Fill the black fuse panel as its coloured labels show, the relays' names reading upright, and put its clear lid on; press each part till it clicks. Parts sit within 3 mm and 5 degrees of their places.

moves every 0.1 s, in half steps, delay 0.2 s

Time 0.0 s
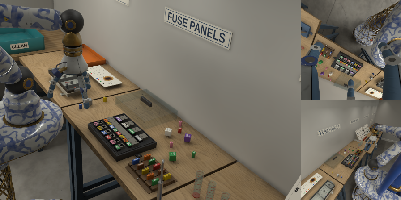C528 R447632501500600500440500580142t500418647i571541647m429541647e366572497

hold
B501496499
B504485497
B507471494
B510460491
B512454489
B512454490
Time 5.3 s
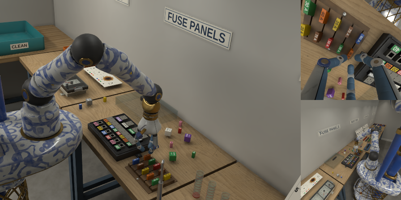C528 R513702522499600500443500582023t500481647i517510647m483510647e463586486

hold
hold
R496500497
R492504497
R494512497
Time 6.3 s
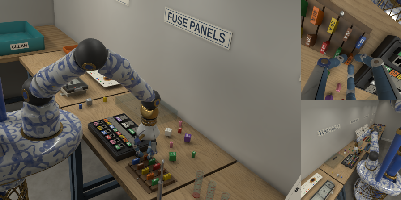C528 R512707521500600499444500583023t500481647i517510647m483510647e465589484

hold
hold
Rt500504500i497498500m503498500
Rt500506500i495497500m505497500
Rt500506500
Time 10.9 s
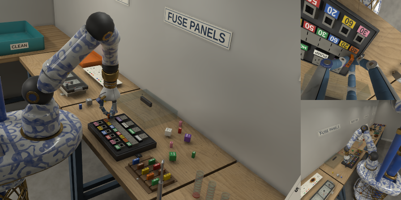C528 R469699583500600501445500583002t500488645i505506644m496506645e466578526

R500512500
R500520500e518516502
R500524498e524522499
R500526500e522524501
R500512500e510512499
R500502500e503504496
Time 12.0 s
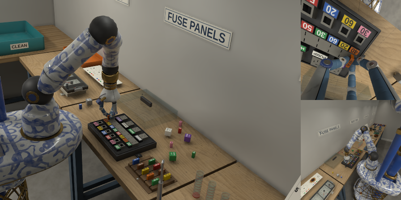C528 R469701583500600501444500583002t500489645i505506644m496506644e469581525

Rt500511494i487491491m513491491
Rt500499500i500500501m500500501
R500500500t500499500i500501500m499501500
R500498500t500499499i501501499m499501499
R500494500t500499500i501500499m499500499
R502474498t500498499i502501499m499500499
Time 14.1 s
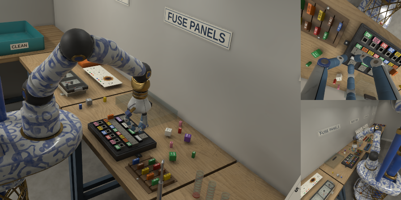C528 R506685530500600501444499583021t500481647i516509646m484509647e454583479

R562510411496500499500
R562520409
R560534413e521544479
R555548419e525548481
R544566439
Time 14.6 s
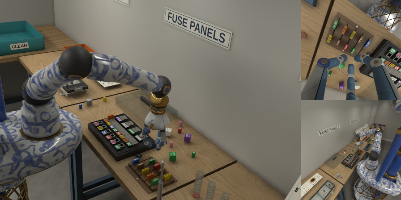C528 R523688505499600500444499583021t500481647i516509646m484509647e457594470

R532578458
R517570480
R505552495
R500528502
hold
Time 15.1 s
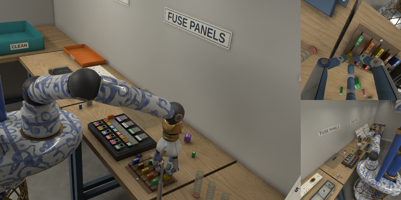C528 R531704493499600500444499583021t500481647i516509646m484509647e463606467

hold
hold
hold
hold
Rt500505500i496498500m504497500
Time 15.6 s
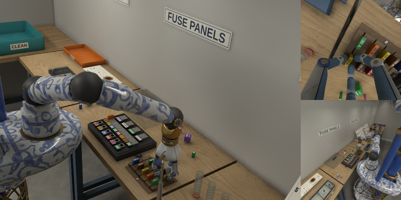C528 R531707493500600499444500583021t500481647i516509646m484509647e464607467

hold
Rt500505500i496498500m505497500
Rt500501500i496497500m505497500
Ri496497500m501499499
Rt500500499i495497500
Ri497498499
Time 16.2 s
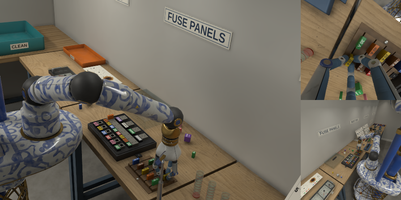C528 R531707493500600499444500583012t500484647i512507647m489507648e464607467

Rt500518491i481489487m521487487
Rt500533479i466480467m537478467
Rt500541466i461475450m541475450
R500488502t500539468m539476451
R500468502i462476451
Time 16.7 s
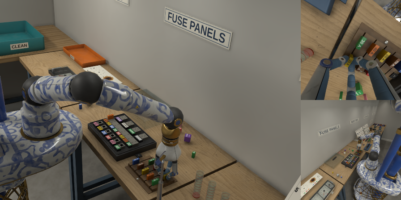C528 R531707493500600499444500583003t500487646i505505645m495505644e464607467

R490450517
R472440541
R457446563
R448464576e480448526
R440478585e486452530
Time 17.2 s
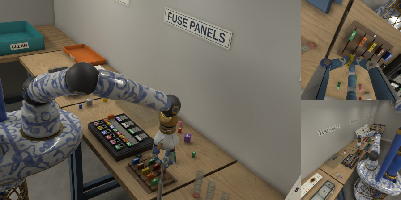C528 R527696499500600499444501583002t500488645i505506644m496506644e461601468

R440486589e492460531
R438492591e498466532
R440498589e501470534
R440498591
R440500589
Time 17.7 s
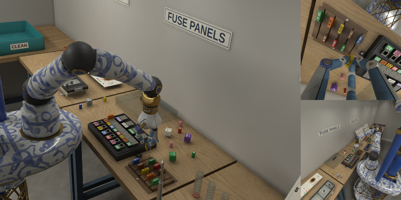C528 R509692524500600499444501583002t500488645i505506644m496506644e457586479

R440500589
R440500589
R440500589
R440500591
R442502589e516486563
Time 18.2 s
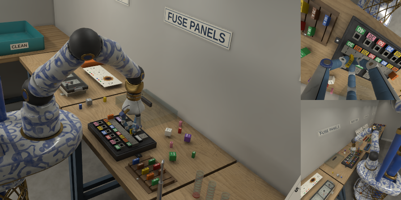C528 R493692548500600499444501583002t500488645i505506644m496506644e460581492

R440504589
R442506587
R445508581
R457514565
R472520541
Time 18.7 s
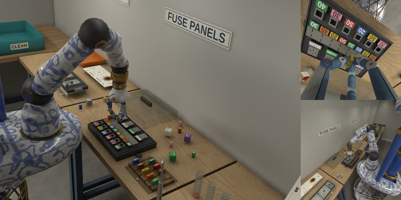C528 R478693569500600499444501583002t500488645i505506644m496506644e464578506

R485518522
R495508507502500500500
hold
hold
R500506500501500504500
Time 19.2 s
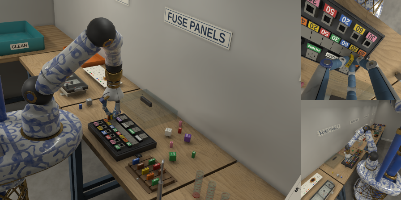C528 R473696577500600499444501583002t500488645i505506644m496506644e468580516

R500510502501500508500
R500510502501498506500
R500510500
R498512500500500500500
R500516500t500537470
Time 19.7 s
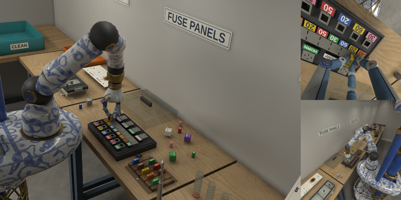C528 R473698577496600500443498582002t500488645i505506644m496506644e470583515

R500516498
Rm538474452
hold
hold
R500504498
R500496498
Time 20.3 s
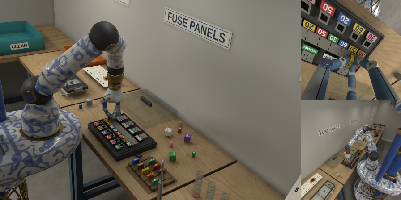C528 R473699577497600500443498582002t500489644i505506644m496506644e471583515

R498496500
R498496500
hold
hold
R503496496502500502500
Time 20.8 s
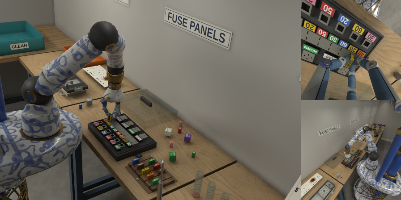C528 R472698577496600500444498582002t500489645i505506644m496506644e470583515

R503494494501502504500
R503498496
R502506500
R500512500
R500514498
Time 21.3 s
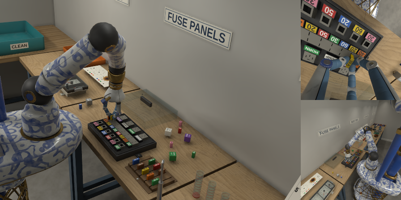C528 R473698577494600501444496583002t500489645i505506644m496506644e471584513

hold
R500504500
hold
hold
R500510500
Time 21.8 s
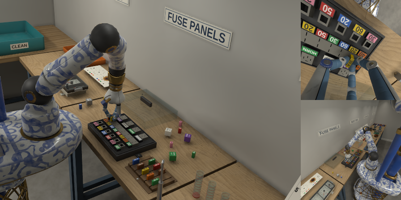C528 R473699577494600501444496583002t500489645i505506644m496506644e471584514

R500516498e503502510
R500518498
R500520500
R500524500
R500520498
R500512498
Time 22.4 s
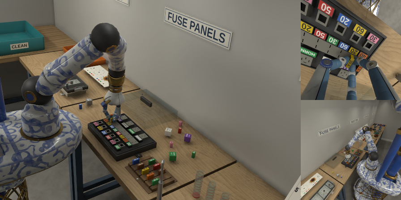C528 R473701577495600501444496583002t500489644i505506644m496506644e472585515

R500504500
R500502500
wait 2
R500500500t500521488i476484480m524484480
Rt500501500i499500500m501500500
Rt500499500i501500500m500501500
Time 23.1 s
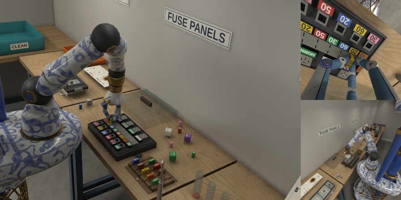C528 R473701577494600501444496583002t500488645i505506645m496506644e472585515

R500500498t500499499i501500499m499500499
Rt500499499i500500499m499500499
R500494500t500498499i501500499m499500499
R502474498m499500499
R505452493
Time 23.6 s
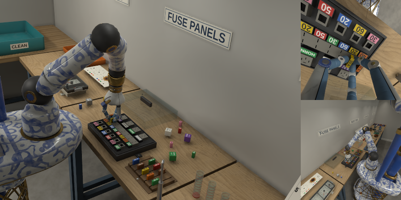C528 R473701576494600501444496583009t500485645i507509645m493509645e472584515

R512436469500500498500
R523432445t500500501i505501501m495501501
R535450418t500499502i506501501m494501502
R541474403498500498500t500498502i506501502m494500503
R544492397i504500501m496500502
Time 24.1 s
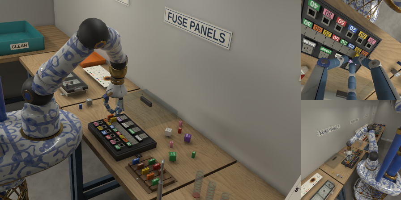C528 R478686566496600501444497583014t500484645i511509645m489509645e461577501

R544498399498500498500m497500501
R546500397498498498500t500499500
R546500397i501500500
R544500395498500498500e466508451
R544508399497500496500e471510458
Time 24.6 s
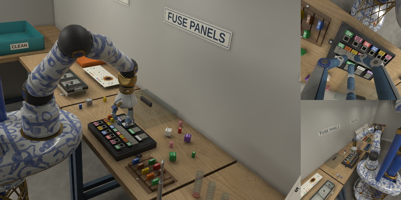C528 R489685541497600501444498582020t500482646i515509646m485509647e453579485

R541528407e487524460
R535552418e505534464
R526574443498500498500e525540475
R514588468
R506576487
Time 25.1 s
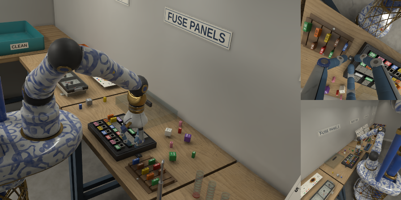C528 R500695515499600500443499582021t500482646i516509646m484509647e450587471

R503554496
R500528502
hold
hold
hold
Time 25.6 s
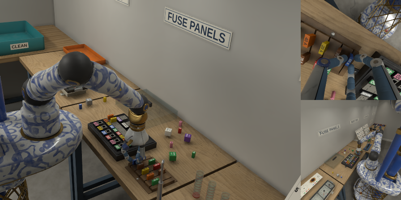C528 R501707514500600500443500582021t500482646i516509646m484509647e456593470

Rt500504500i496498500m504497500
hold
Rt500504500i496498500m505497500
Rt500499500i496497500m505497500
Rt500499500i496497500m501499500
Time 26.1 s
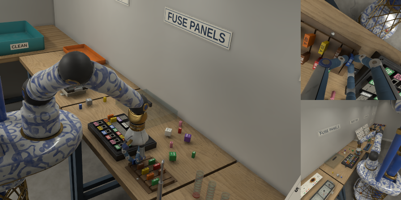C528 R501707514500600500443500582014t500485647i513508647m487507647e456593470

Ri495497500
Ri495497500
Rt500502499i498499499m503498499
Rt500518491i480488485m522487485
Rt500532478i466479464m537478464
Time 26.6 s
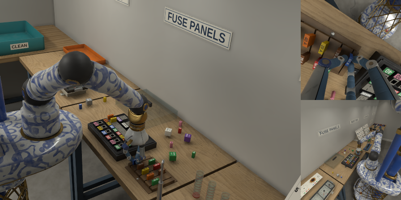C528 R501707514500600500443500582010t500483647i508505647m489506647e456593470

Rt500539468i461475449m540476450
Rt500538469
R500488500t500536471i462476450
R500470500
R494452513
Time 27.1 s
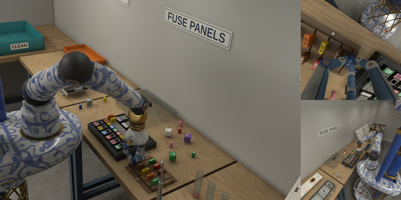C528 R501707514500600500443500582002t500487644i504505644m495505644e456593470

R485440536
R476444561
R467462580
R464478590
R461488594
